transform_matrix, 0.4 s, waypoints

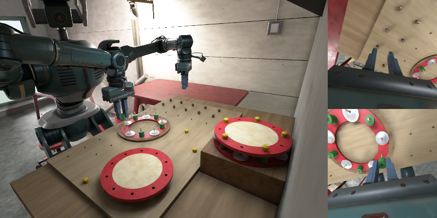R 333 20 88, 0 0 -100, 0 -100 0, 19. L 378 387 120, 0 0 -100, 34 -94 0, 28. Base. Camera 869 -348 376, -60 69 -40, 77 64 -5
right matrix: 1.000 0.001 -0.001 0.333 0.001 -1.000 -0.001 0.020 -0.001 0.001 -1.000 0.088; gripper: 0.019
left matrix: 0.941 0.338 0.004 0.378 0.338 -0.941 -0.003 0.387 0.003 0.004 -1.000 0.120; gripper: 0.028
base: 0.000 0.000 0.000

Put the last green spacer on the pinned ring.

right matrix: 1.000 0.001 0.006 0.334 0.001 -1.000 -0.007 0.021 0.006 0.007 -1.000 0.078; gripper: 0.010
left matrix: 0.941 0.338 0.004 0.378 0.338 -0.941 -0.003 0.387 0.002 0.004 -1.000 0.120
